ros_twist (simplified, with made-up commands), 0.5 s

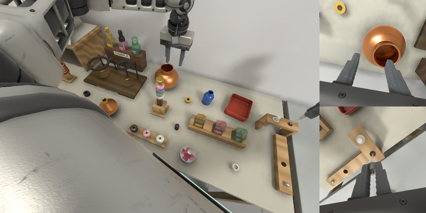R 535 -208 158, 0 0 -100, 98 -18 0, 11. L 500 269 143, 0 0 -100, -24 97 0, 46. Base. Head 37 57. Camera 96 42 501, 43 33 -84, 60 -80 0

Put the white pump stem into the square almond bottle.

right_twist: {linear: {x: -0.082, y: 0.136, z: 0.078}, angular: {x: 0.00, y: 0.00, z: 0.00}}
right_gripper: {position: 0.008}
left_twist: {linear: {x: 0.000, y: 0.000, z: 0.000}, angular: {x: 0.00, y: 0.00, z: 0.00}}
left_gripper: {position: 0.046}
cmd_vel: {linear: {x: 0.000, y: 0.000}, angular: {z: 0.000}}
head: {pan: 0.00, tilt: 0.00}
